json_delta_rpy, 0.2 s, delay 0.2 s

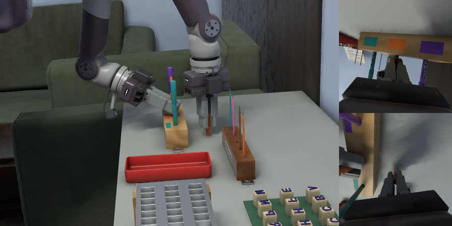R 517 -85 35, 0 0 -100, 98 18 0, 12. L 448 -41 68, 78 -46 -43, 50 86 0, 9. Base. Camera 165 -1286 466, 20 93 -31, 97 -23 -6

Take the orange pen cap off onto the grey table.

{"right": {"position": {"x": 0.3, "y": 0.0, "z": 1.3}, "grip": 0.00}, "left": {"grip": 0.00}}
